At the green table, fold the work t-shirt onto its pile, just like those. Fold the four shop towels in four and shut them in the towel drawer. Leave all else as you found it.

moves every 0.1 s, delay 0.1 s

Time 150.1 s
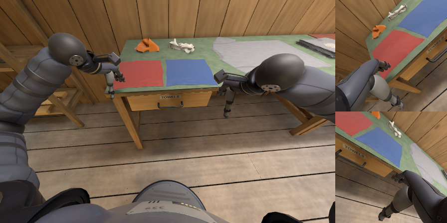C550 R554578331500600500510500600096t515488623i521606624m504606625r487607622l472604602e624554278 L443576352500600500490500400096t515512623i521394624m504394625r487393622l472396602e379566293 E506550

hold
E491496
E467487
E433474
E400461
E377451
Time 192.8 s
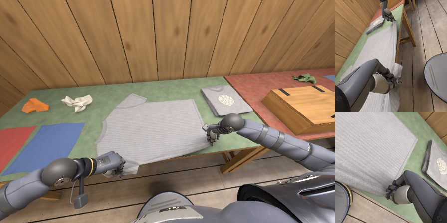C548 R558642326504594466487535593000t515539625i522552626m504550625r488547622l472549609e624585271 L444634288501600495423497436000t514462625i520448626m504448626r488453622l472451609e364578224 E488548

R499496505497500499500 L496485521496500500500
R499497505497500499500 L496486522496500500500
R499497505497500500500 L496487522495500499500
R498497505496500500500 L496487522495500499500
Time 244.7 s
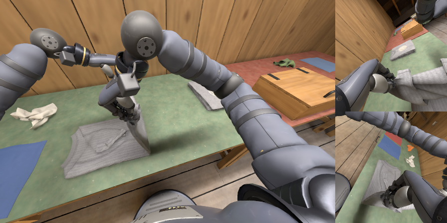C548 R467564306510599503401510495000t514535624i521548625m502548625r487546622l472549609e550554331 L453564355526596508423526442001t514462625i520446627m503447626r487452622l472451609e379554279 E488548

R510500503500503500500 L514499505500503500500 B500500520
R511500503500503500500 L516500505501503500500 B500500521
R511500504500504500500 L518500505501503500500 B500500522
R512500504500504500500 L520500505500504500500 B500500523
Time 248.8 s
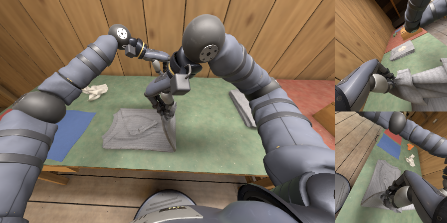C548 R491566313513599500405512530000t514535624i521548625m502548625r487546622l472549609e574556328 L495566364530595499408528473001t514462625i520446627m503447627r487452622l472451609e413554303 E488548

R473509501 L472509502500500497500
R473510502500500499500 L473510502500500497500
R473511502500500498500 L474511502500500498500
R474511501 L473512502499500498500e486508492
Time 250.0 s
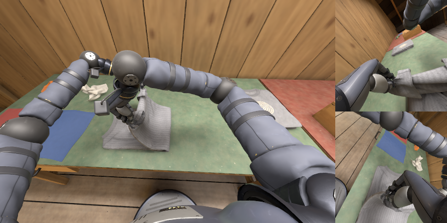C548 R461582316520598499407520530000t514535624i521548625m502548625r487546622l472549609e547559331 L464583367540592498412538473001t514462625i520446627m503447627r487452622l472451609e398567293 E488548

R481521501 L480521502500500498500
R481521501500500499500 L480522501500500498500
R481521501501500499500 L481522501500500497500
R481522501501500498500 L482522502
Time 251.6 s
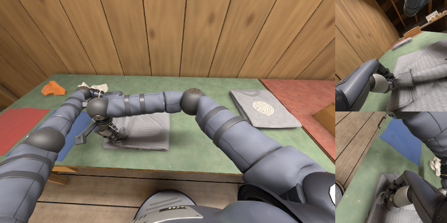C548 R434619318531595498409530530000t514538623i521549625m503546625r487546622l472549609e521565324 L437619370553585498418550473001t514462625i520446627m503447627r487451622l472451609e403580292 E488548

R499501500501500500500
hold
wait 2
R501500500
hold
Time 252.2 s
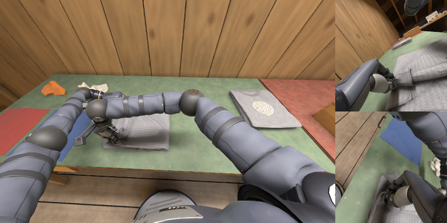C548 R433619318531595499409529530000t514538623i521549625m503546625r487546622l472549609e520566323 L437620371553585498418550473001t514462625i520446627m503447627r487451622l472451609e404579293 E488548

hold
hold
R499502498 L499502500500500501500
R499505496 L498504500500500502500
R499506495 L499505500500500502500
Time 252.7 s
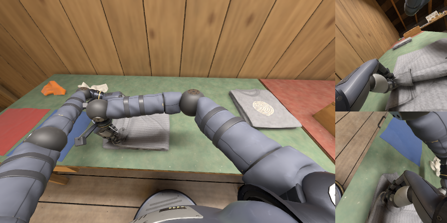C548 R433620318531595499409529530000t514538623i521549625m503546625r487546622l472549609e520566323 L436620371552585498418550473001t514462625i520446627m503447627r487451622l472451609e404579293 E488548

R500505496 L499505500500500502500
R500503497 L499504500
hold
hold
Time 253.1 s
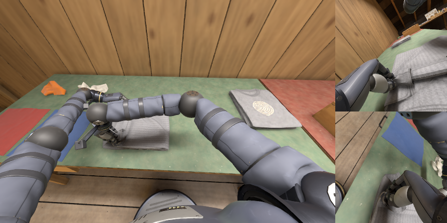C548 R433622316531595499409529530000t514538623i521549625m503546625r487546622l472549609e520567323 L436622371550586498416548473001t514462625i520446627m503447627r487451622l472451609e405579294 E488548

R500500500
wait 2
R500500500500500501500t504529486i498482491m502494496r500502500l500501501 L501499500500500502500t505464482i499522490m502511494r500500499l500499500
R500499500500500502500t503514494i499496497m501504499r499511501l499509502 L501499500500500505500t503481492i500505498m501500497r499492500l499493501
R500499500500500503500t501493500i500515501m500520502r499521501l499521501 L500499500500500507500t502506498i501488500m500491498r499477502l498481501
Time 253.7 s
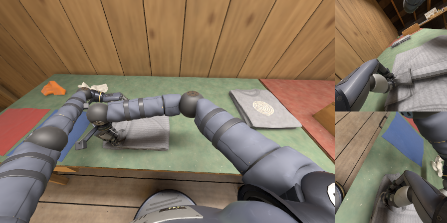C548 R433622316530595499409529530000t514538623i521550625m503546624r487547622l472550609e520567323 L436622371548587498416546473001t514462625i520445627m504447627r487450622l472451609e404579293 E488548

R500499500500500504500t501481501i500523500m500522501r500523501l500523500 L500499500501500508500t501519499i501481498m499478500r500478500l500474500
R500499500500500505500t501477502i500523500m501524501r501514499l501515499 L500498500501500509500t501523500i500481498m500481499r501486499l501480499
R499499499500500505500t500484501i500514499m501513499r501508499l501508499 L500499499500500509500i500488499r501493498l502490499
R499499500500500505500t500495501i500505500m501506500r500505499l501505499 L500498500500500509500t500506500i500496500m500497499r501496499l501496499
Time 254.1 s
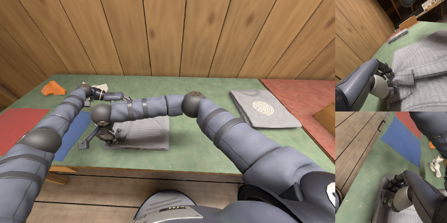C548 R432622316523597499407522530039t515519624i521574625m504573625r487570622l472573610e523569324 L435622371536593498410534473040t515481624i521425625m504425625r487428622l472425610e400578291 E488548

R498499500500500506500 L499499500501499509500
R498499500500500506500t500501500 L498499500501500509500t500499500i500501500
R498500500500500505500r500501500 L498500500501500509500
R498501500500500505500 L498499500500500510500
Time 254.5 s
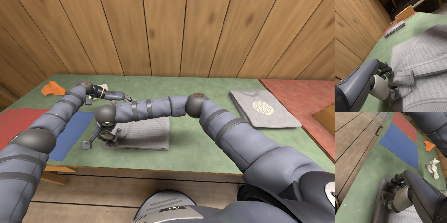C548 R431621316516599499406515530040t515519625i521575626m504574625r487574622l472577609e525570324 L434622371525597499407524473041t515481624i521425625m504425625r488425622l472423609e398577290 E488548

R498501500500500506500 L498500500500500510500e495490499
R497502500500500506500 L497501500501500509500
R496503500501500507500 L496503500501500509500
R495504500501500507500 L494503500500500509500
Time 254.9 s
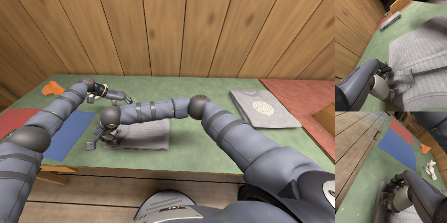C548 R429622316508600500405507530040t515519624i521575626m504574625r487575622l472577609e528573325 L433622371511599500404510473041t515481624i521426625m504425625r488425622l472423609e396574290 E488548

R493504500500500506500 L492503500500500509500
R489503501500500504500 L488503501500500506500
R484501501 L484502501
R482500500 L481501500500500501500
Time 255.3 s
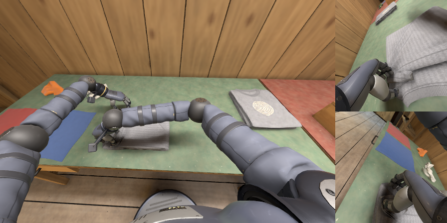C548 R424624316500600500404500530040t515519624i521575626m504574625r487575622l472577609e527576323 L427624371500600500404500473041t515481624i521426625m504425625r488425622l472423609e395572290 E488548

R482500500e483496495 L481500500
R482500501e483495495 L482500501
R483500501 L482500501
R485500501 L482500501
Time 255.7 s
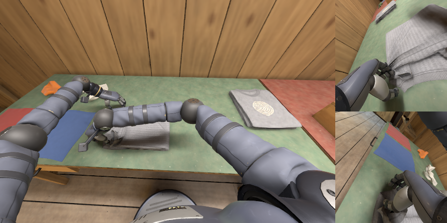C548 R418624317500600500405500530040t515519624i521575626m504574625r487575622l472577609e522575322 L420624371500600500404500473041t515481624i521426625m504425625r488425622l472423609e395571290 E488548

R487498500 L483498500
R492492500 L488492500
R497486500 L493485500
R500482500 L497481501
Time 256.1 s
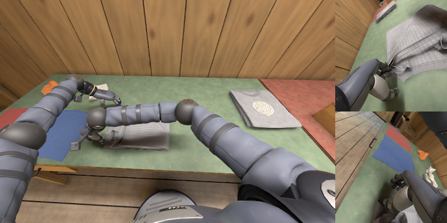C548 R413622317500600500405500530040t515519624i521575626m504574625r487575622l472577609e517574319 L414622371500600500404500473041t515481624i521426625m504425625r488425622l472423609e396570291 E488548

R501481500 L499481500
R501483500e500486504 L499483500
R500485500e500484504 L499486500
R500489500e499486503 L500489500
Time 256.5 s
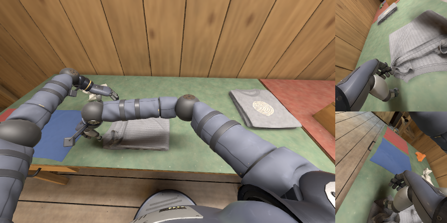C548 R413614317500600500405500530040t515519624i521575626m504574625r487575622l472577609e516569321 L413614372500600500404500473041t515481624i521426625m504425625r488425622l472423609e394567291 E488548

R500493499e499489502 L500492500
R500496499e500494501
R500498500e501496501
hold
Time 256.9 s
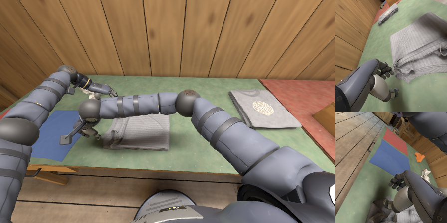C548 R413612317500600500405500530040t515519624i521575626m504574625r487575622l472577609e516565322 L413612372500600500404500473041t515481624i521426625m504425625r488425622l472423609e394565291 E488548

hold
R506500500 L507499498
R513500501 L513499496
R520500502 L520500494
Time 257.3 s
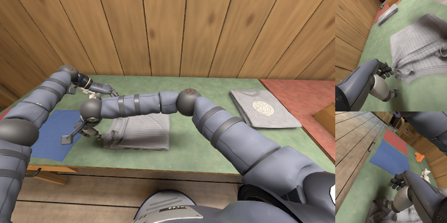C548 R415612317500600500404500530040t515519624i521575626m504574625r487575622l472577609e517564322 L415612371500600500404500473041t515481624i521426625m504425625r488425622l472423609e394565291 E488548

R524500502 L524501492e491503491
R525501502 L526502491
R525502502 L526501491
R525502502 L526501490
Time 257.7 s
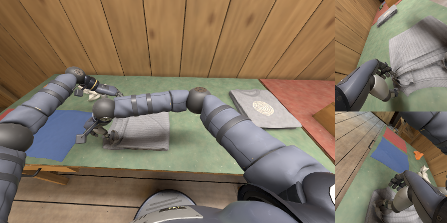C548 R426612318500600500405500530040t515519624i521575626m504574625r487575622l472577609e528566326 L426612368499600500404500473041t515481624i521426625m504425625r488425622l472423609e390568287 E488548

R525502502 L526501490
R524502503 L525502490
R524502503 L525503490
R524502503 L525503489
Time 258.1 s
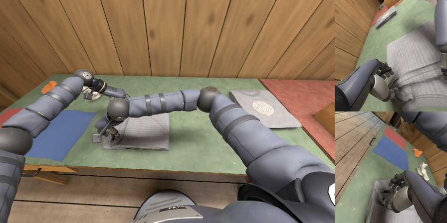C548 R436613319500600500405500530040t515519624i521575626m504574625r487575622l472577609e539567329 L437613363499600500404500473041t515481624i521426625m504425625r488425622l472423609e389570285 E488548

R523503503e522500503 L525504488
R523505503e523498503 L524505488
R522507503e523500502 L524506488
R521510503 L523509489
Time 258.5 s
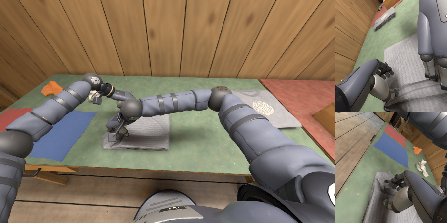C548 R445615320500600500405500530040t515519624i521575626m504574625r487575622l472577609e546567330 L446615359499600500404500473041t515481624i521426625m504425625r488425622l472423609e389571285 E488548

R520513503 L521513490
R515519502 L515520493e502507499
R507523501 L507523497
R494518501 L494517500
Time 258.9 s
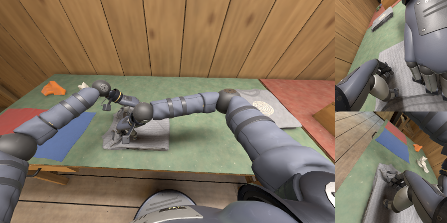C548 R452622321500600500405500530040t515519624i521575626m504574625r487575622l472577609e554571329 L453622355499600500404500473041t515481624i521426625m504425625r488425622l472423609e389575284 E488548

R483509501 L483509500
R476503500 L475503501
R473501500 L473501501
R472500501 L472500502
